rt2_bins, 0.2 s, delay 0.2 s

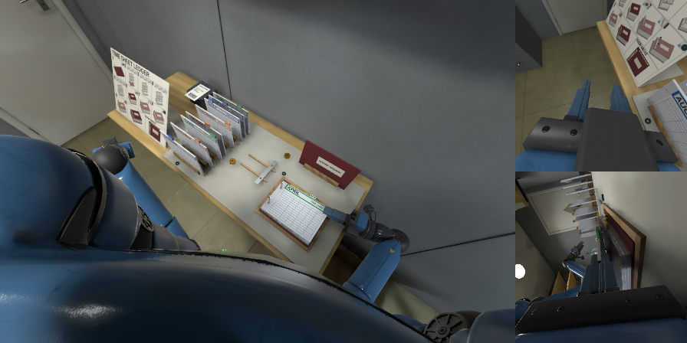R 385 -156 63, 21 97 -11, -4 -10 -99, 4. L 350 601 204, 47 67 -58, 70 -68 -21, 36. Base. Head 17 60. Camera 95 19 741, 48 14 -86, 29 -96 0

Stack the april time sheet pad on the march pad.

0 128 128 128 128 128 128 209 128 128 128 128 128 128 156 128 128 128 128 128
